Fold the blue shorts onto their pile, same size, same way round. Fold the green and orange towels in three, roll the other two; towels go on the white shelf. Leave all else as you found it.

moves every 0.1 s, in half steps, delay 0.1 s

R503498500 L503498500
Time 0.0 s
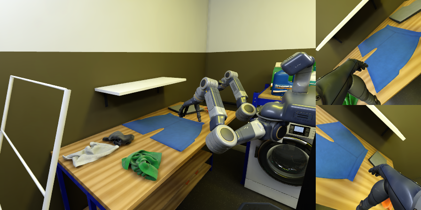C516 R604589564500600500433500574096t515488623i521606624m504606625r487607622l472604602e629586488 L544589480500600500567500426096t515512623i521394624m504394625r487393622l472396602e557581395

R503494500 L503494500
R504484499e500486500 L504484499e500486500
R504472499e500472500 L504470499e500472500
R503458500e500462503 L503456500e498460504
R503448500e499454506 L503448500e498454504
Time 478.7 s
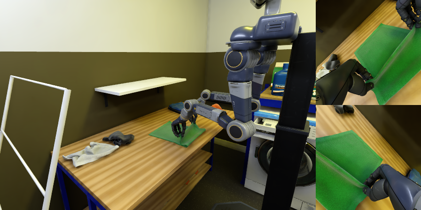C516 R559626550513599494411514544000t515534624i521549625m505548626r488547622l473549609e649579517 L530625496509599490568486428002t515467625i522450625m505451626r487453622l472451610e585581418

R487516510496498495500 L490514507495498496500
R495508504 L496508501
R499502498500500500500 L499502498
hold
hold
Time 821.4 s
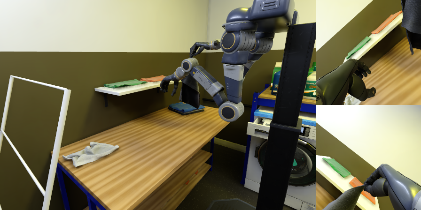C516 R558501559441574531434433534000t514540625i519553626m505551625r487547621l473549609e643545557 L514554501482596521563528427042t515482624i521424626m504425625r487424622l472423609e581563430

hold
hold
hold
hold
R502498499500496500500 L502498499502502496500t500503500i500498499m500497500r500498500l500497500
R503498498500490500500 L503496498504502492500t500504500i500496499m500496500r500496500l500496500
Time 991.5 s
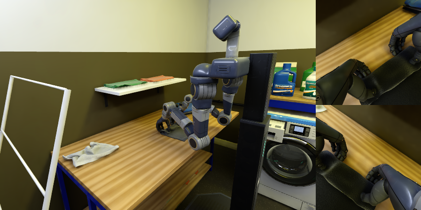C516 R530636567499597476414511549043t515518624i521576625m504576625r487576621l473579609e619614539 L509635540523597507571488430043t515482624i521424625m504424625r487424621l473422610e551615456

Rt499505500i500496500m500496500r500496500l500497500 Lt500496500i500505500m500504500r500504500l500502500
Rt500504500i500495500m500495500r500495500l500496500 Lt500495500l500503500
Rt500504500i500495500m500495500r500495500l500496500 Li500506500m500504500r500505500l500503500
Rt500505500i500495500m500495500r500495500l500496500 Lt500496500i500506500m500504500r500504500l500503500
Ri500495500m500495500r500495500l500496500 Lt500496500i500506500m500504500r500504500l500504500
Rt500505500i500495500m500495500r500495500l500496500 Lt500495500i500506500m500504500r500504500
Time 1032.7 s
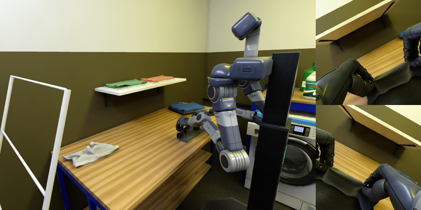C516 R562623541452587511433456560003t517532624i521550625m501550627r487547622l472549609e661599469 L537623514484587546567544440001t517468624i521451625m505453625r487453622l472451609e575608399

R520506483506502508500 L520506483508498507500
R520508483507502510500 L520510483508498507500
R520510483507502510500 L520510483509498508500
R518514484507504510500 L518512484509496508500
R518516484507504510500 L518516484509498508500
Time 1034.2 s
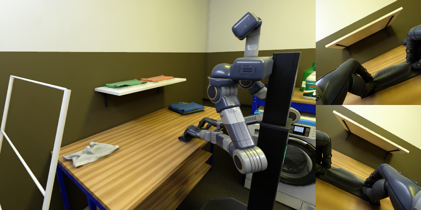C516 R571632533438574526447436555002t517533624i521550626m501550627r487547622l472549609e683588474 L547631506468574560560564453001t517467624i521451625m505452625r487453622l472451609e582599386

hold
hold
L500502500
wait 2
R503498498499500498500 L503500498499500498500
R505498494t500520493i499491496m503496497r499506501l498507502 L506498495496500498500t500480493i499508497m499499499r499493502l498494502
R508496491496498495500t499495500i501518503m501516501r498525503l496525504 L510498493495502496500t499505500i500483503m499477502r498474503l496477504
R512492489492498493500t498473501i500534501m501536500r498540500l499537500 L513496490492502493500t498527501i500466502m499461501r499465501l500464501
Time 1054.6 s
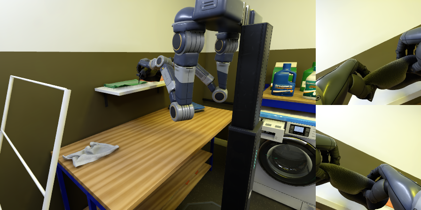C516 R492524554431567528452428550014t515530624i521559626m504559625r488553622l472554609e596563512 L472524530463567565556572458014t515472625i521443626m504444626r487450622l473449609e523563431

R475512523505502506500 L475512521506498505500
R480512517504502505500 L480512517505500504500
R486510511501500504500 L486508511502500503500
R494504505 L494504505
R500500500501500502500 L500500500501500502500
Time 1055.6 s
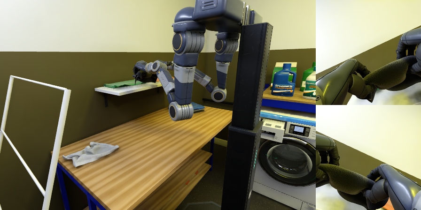C516 R487527559428563531455425549014t515530624i521559626m504559625r488553622l472554609e596562514 L466527535460563567554575461014t515472625i521443626m504444626r487450622l473449609e523563432

hold
R503498498
hold
R503502498 L502502496
R503508498 L504508495
R504512495 L504512495
R504514495 L505514496
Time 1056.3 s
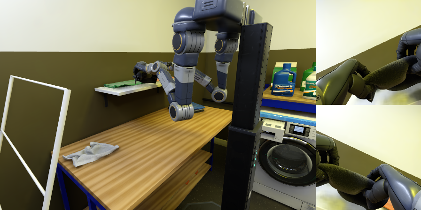C516 R487529558428563531455425549014t515530624i521559626m504559625r488553622l472554609e597563512 L467529535460563567554575461014t515472625i521443626m504444626r487450622l473449609e523563430

R503512498 L503514498
R502510499 L502510499
R497506502 L497506502
R492504509 L490506507
R488502511 L486504511
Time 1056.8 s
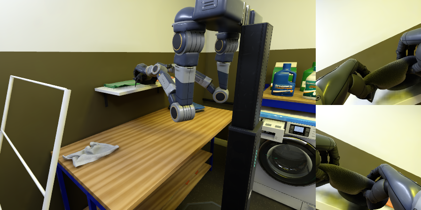C516 R486532559428563531455425549014t515530624i521559626m504559625r488553622l472554609e597563511 L466532536460563567554575461014t515472625i521443626m504444626r487450622l473449609e524563430

R487502512 L484502512
R486504511 L486502511
R487504510e493496525 L489504508
R490504510 L490504507
R492506509 L490504507
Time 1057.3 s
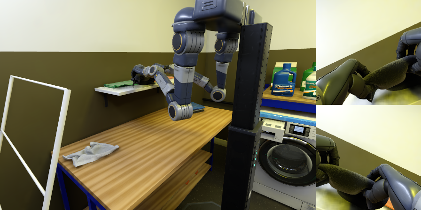C516 R482533563428563531455425549014t515530624i521559626m504559625r488553622l472554609e595562516 L462533539460563567554575461014t515472625i521443626m504444626r487450622l473449609e522563433

R490506507 L489506508
R490506507 L490506507
R494504505 L494506505
R497504502 L495504504
hold
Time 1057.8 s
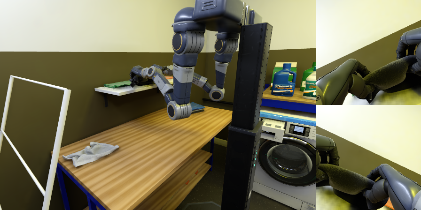C516 R479535565428563531455425549014t515530624i521559626m504559625r488553622l472554609e594562518 L459535542460563567554575461014t515472625i521443626m504444626r487450622l473449609e521562434

hold
R502498499
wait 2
R500502500 L500502500
R497504502 L498502501
R495504504 L495504504
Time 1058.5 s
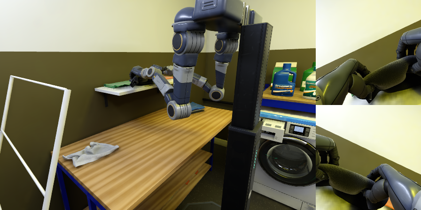C516 R479536566428563531455425549014t515530624i521559626m504559625r488553622l472554609e594562519 L459536542460563567554575461014t515472625i521443626m504444626r487450622l473449609e521562435

R492506503 L494508505
R492508503 L492510506
R494512505 L492510506
R495512506 L494512505
R495512506 L495514504
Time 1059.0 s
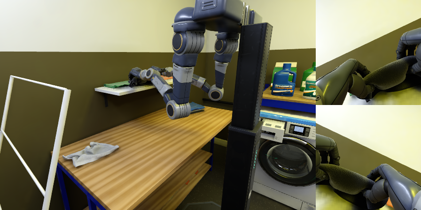C516 R477539567428563531455425549014t515530624i521559626m504559625r488553622l472554609e593561520 L456539544460563567554575461014t515472625i521443626m504444626r487450622l473449609e520562436

R495514504 L495512504
R497514502 L497514502
R500514500 L497514500
R500514497 L502514499
R502512496 L503512498
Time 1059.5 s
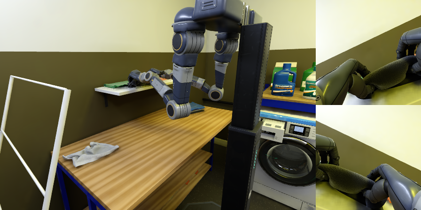C516 R475543568428563531455425549014t515530624i521559626m504559625r488553622l472554609e593562518 L455543545460563567554575461014t515472625i521443626m504444626r487450622l473449609e521562435

R503508498 L502508496
L502504496
hold
hold
R503498498498500497500 L500498497498500497500
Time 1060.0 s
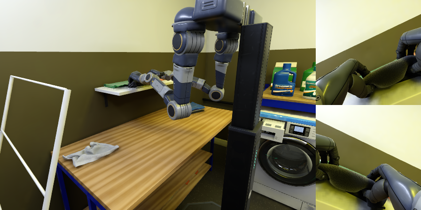C516 R476544568428563531455425549014t515530624i521559626m504558625r488553622l472554609e593562518 L455544545460563567553575461014t515472625i521443626m504444626r487450622l473449609e521562435

R503496498495498494500t500497501i500505501m499505501r499507501l499507501 L502496496495500494500t499501500i500496500m500495500r500493501l498493502
R503494498497498492500t500487501i500517501m499517501r500516501l499517503 L504494495494500495500t499511500i500482501m499481501r499480502l497482503
R505494496497500492500t500480500i500524500m500524500r500526500l500525501 L505494496494502495500t500519500i500475500m500477500r499471501l499470501
R506494495495498494500t500482499i500521499m500517499r501526499l500521499 L505494496495502496500t500517500i500477499m500477499r501473499l501474499
R504494495495498494500m500512499l501514498 L504494495495502496500l501484498
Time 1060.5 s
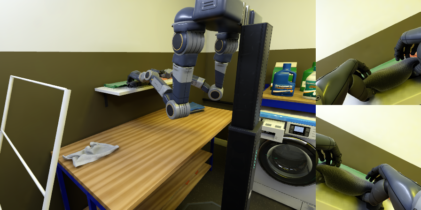C516 R476543568432568527450430551053t515513625i521582626m504581626r487579623l472579611e593561521 L456543544464568564557570457053t515488625i521419626m504420626r486421623l471420612e519562436

R504496495495498494500t500492499r500508499l501510498 L504494495494502495500t500506499r501492498l502492498
R504496495495498494500 L505494496494502495500t500505499
R505494496497498492500t500494500 L505494496494502495500
R506494495497498492500 L504494495495502494500t500501500r500499500l500499499
R506494495495498494500 L505494494495502494500t500499500
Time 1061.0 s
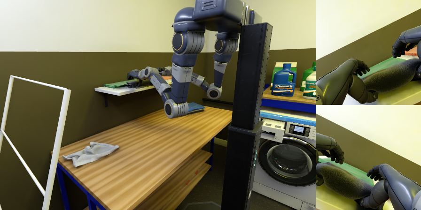C516 R477542567437574523444436553066t515506624i521587626m504586625r487587622l473589609e592560525 L457542543469574560560564452065t515494624i521414626m504414625r487413621l473412610e518561438

R505494494495498494500 L506494495494502495500l500498499
R505494494495498494500 L506494495494502495500l499495499
R505494494495498494500t500502500 L505494494494502495500l499495499
R506492495497498492500 L505492494494502495500l499498499
R506492495497498492500t500503500e497490522 L505492494494502495500l500501500
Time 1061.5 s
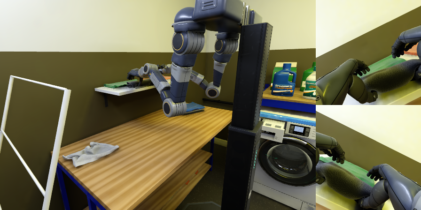C516 R479541566441579518439442554066t515506624i521587626m504586625r487587622l473589609e590558529 L458541542474579556562558447065t515493624i521414626m504414625r487413621l472411609e516560440

R507494492495498494500e497490522 L508494494494502495500
R507492492495498494500 L508492494494502495500
R507492492495498494500 L508492494494502495500l500497499
R506492495496500495500 L505492494495502496500l500497499
R505496496498500497500 L504496495498500497500
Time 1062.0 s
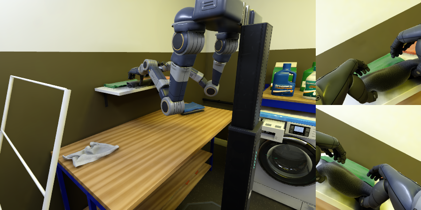C516 R480540564446583514435448556064t515507624i521587626m504586625r487587622l473589609e589556533 L460540541479583551563552442064t515493624i521414625m504413625r487413621l474414610e514559443

R502498496
hold
hold
hold
R506490495500500497500 L505490494499500498500
R510480493499498496500 L507480490496502498500
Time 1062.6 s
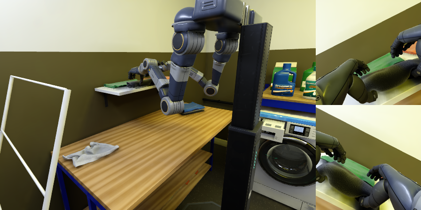C516 R481539564447584514434449556064t515507624i521587626m504586625r487587622l473589609e589556534 L460539540480584551564550442064t515493624i521414626m504413625r487413621l474414610e513559443

R514472489496498495500 L512472486495502496500
R519468486495498494500 L516468481495502496500
R524466482495498494500 L521466477494502495500
R527470480495498494500 L522470476492502493500
R529476479495498494500 L524474475494502495500
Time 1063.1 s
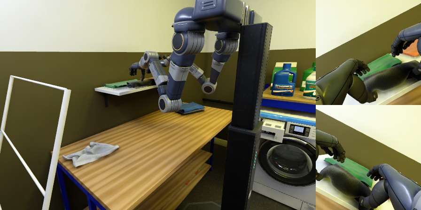C516 R486531560451587509431455557064t515507624i521587626m504586625r487587622l473589609e587553539 L465531535484587546565544438064t515493624i521414625m504413625r487413621l474414610e510557448

R532482479497498492500 L526482471494502495500
R535484479497500492500 L526486468495502494500
R536486478495500494500 L525486467496502495500
R538490477496498495500 L527488465495502496500
R539492476496498495500 L528490464495500496500
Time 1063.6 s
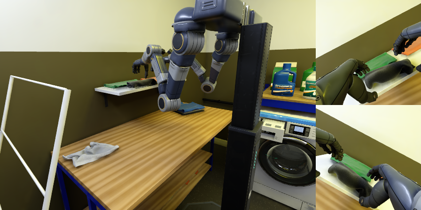C516 R496528554456590505428461557064t515507624i521587626m504586625r487587622l473589609e587552540 L471527527489590542566538436064t515493624i521414625m504413625r487413621l474414610e510557448

R539492476496498495500e509496506 L530494463495500496500
R536494478498498494500e508496507 L527496465495502496500
R529496481498498494500 L521496472495502496500
R522498486 L516498478
R511500492499500498500
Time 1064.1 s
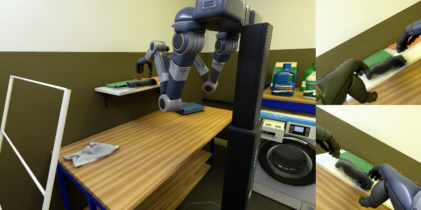C516 R505526549460592503425466557064t515507624i521587626m504586625r487587622l473589609e589553540 L478526519492592539567534434064t515493624i521414625m504413625r487413621l474414610e511557447

R504500495 L504500495
hold
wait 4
R502498496
hold
hold
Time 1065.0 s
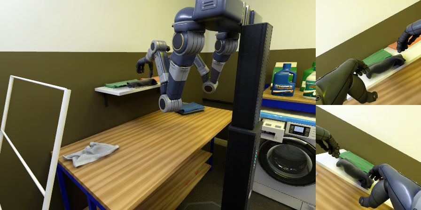C516 R505526549461592502425466557064t515507624i521587626m504586625r487587622l473589609e589553540 L478526518492592539567534434064t515493624i521414625m504413625r487413621l474414610e511557447

R498502497501500502500
R493506498504502502500
R488510501505504504500
R486512501506504505500
R484514502509504506500
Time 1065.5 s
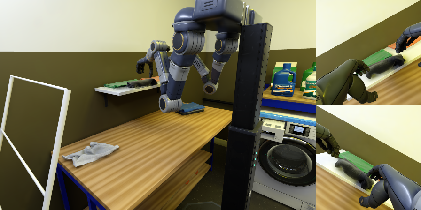C516 R502529549458591507428462558064t515507624i521587626m504586625r487587622l473589609e590555537 L478526518492592539567534434064t515493624i521414625m504413625r487413621l474414610e511557447

R482514503510504507500
R482514503510504507500
R485516504510504507500
R485516504509504506500
R485514506509504506500
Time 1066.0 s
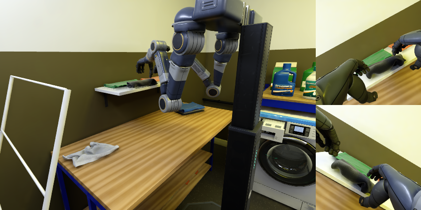C516 R497533552454587517432453556064t515507624i521587626m504586625r487587622l473589609e593558529 L478526518492592539567534434064t515493624i521414625m504413625r487413621l474414610e511557447

R485514506509504508500
R486516508509506508500
R488514507510504507500
R486514508509504506500
R488514511506504505500
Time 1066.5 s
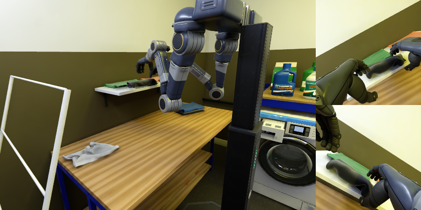C516 R493537555449582526438444555064t515507624i521587626m504586625r487587622l473589609e595561522 L478526518492592539567534434064t515493624i521414625m504413625r487413621l474414610e511557447

R488516511505502504500
R490516513
R490516513
R489514516
R489512516
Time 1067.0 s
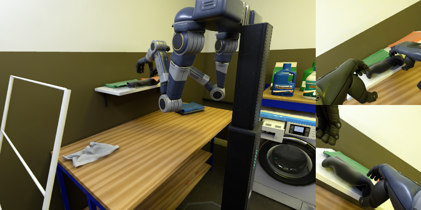C516 R489542559448581528439442554064t515507624i521587626m504586625r487587622l473589609e595561521 L478526518492592539567534434064t515493624i521414625m504413625r487413621l474414610e511557447

R490506517
R490502517
R492500516
R493500518e497492522
R495498521501500502500e498492524
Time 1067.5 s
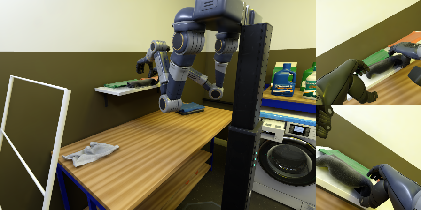C516 R486543564448581528439442554064t515507624i521587626m504586625r487587622l473589609e594560525 L478526518492592539567534434064t515493624i521414625m504413625r487413621l474414610e511557447

R498498524
R497500522
R498498521
R500498517
R501498512
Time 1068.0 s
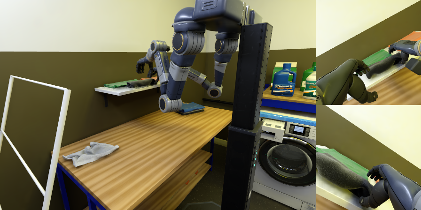C516 R485543571448580529439441554064t515507624i521587626m504586625r487587622l473589609e594558529 L478526518492592539567534434064t515493624i521414625m504413625r487413621l474414610e511558447

R501498504
hold
hold
hold
hold
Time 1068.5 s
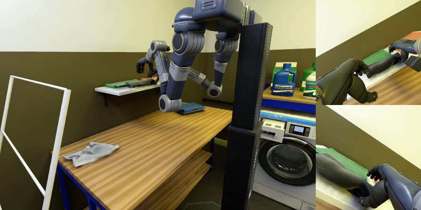C516 R485543571448580529439441554064t515507624i521587626m504586625r487587622l473589609e594558530 L478526518492592539567534434064t515493624i521414625m504413625r487413621l474414610e511558447

R507498492
R513496488
R523492483
R527490480
R528486477499500498500
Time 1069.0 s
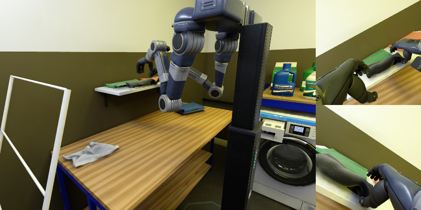C516 R489542568448580529439441554064t515507624i521587626m504586625r487587622l473589609e596560526 L478526518492592539567534434064t515493624i521414625m504413625r487413621l474414610e511558447

R529484476495498496500
R531484477492496496500
R530482480491496494500
R529480481490494493500
R529478481490494493500
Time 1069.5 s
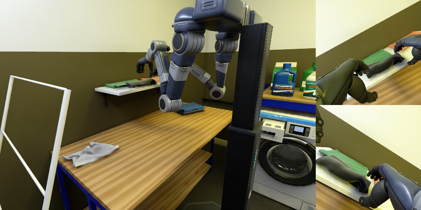C516 R497537563451584521435448556064t515507624i521587626m504586625r487587622l473589609e597560525 L478526518492592539567534434064t515493624i521414625m504413625r487413621l474414610e511557447

R529478481491496494500
R529476481491496494500
R529474481490494493500
R527472483490494493500e498480544
R525474484491496494500e497480542
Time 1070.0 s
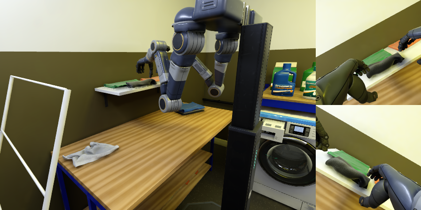C516 R505531558455589511430457557064t515507624i521587626m504586625r487587622l473589609e596557533 L478526518492592539567534434064t515493624i521414625m504413625r487413621l474414610e511557447

R524476485491496494500
R519480489494496495500
R513484490495498496500
R507490492
hold
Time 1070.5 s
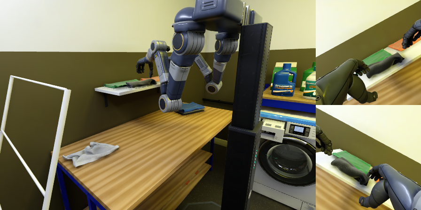C516 R509526555458591504427463558064t515507624i521587626m504586625r487587622l473589609e595553540 L478526518492592539567534434064t515493624i521414625m504413625r487413621l474414610e511557447

hold
R493500500 L497498502499502498500
R484498502499498498500 L490498510498502497500
R478498504496498495500 L484500515498502497500
R472500506495500494500 L480500520496502495500
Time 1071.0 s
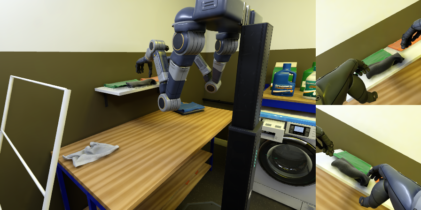C516 R506526556460591503426466557064t515507624i521587626m504586625r487587622l473589609e593551543 L476526520494593537566532432064t515493624i521414625m504413625r487413621l474414610e509556449

R469500505496500495500 L478500521495502496500
R469500505498498494500 L478500521495502496500
R468500504497498492500 L478500521495502496500
R468502504495498494500 L479502523495504496500
R471502504495498494500 L481502521495504494500
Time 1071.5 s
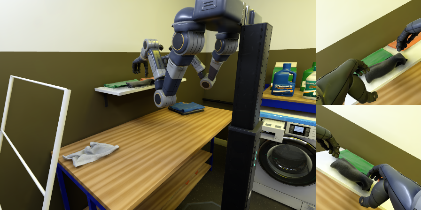C516 R497527558466594498423473558064t515507624i521587626m504586625r487587622l473589609e586545550 L470527527499595532566525429064t515493624i521414625m504413625r487413621l474414610e504552456

R472502506495498494500 L480502520495502494500
R474502505496498495500 L481504519495502496500
R474504502496498495500 L483504517495502496500
R475504503495498494500 L485504516496502495500
R475504503495498494500 L484504515496504495500
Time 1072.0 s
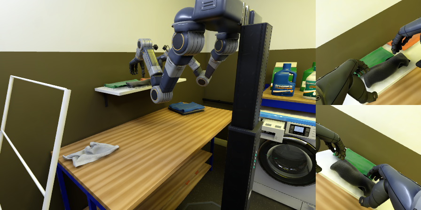C516 R489528560472596493420481557064t515507624i521587626m504586625r487587622l473589609e579541553 L465528533505596527565518426064t515493624i521414625m504413625r487413621l474414610e500548460

R477504502495498494500 L484504515495504496500
R480506503496500495500 L484504515495502496500
R481506501496500495500 L488506514494502495500
R482506503495498494500e486482511 L490506513495502494500
R484506502495498494500e488482511 L488508511496504495500
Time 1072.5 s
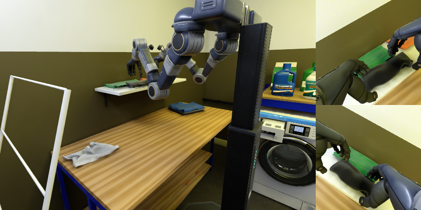C516 R483530561478597488418488557064t515507624i521587626m504586625r487587622l473589609e575536556 L461530538510597522564510424064t515493624i521414625m504413625r487413621l474414610e497543464

R484508502495498494500 L490508510495504496500
R486508501495498494500 L492508509495502496500
R488508501496498495500 L492506509495502496500
R490508500496498495500 L493508508496502495500
R491508502495498494500 L495508506495504494500
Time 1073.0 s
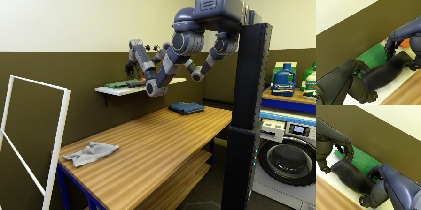C516 R479533562484597484417495555064t515507624i521587626m504586625r487587622l473589609e571533557 L458533541515598516562504421064t515493624i521414625m504413625r487413621l474414610e495540466

R493508500497498492500 L495508504494504495500
R494510499497498492500 L497510502495502496500
R496510498495498494500 L498510501495502496500
R499510498496500495500 L500508500495502496500
R502510499498500497500 L500510497498502497500
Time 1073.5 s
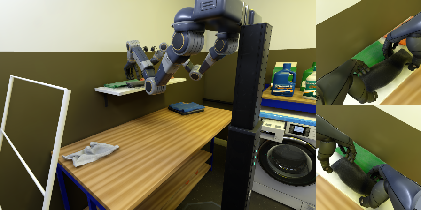C516 R478536562491597480416503554064t515507624i521587626m504586625r487587622l473589609e569531557 L457536542520597510560496420064t515493624i521414625m504413625r487413621l474414610e493538467

R502512499 L500514497
R500516497 L500516497
R500520497 L502518499
R502522499 L502522499
R502522499 L502524496
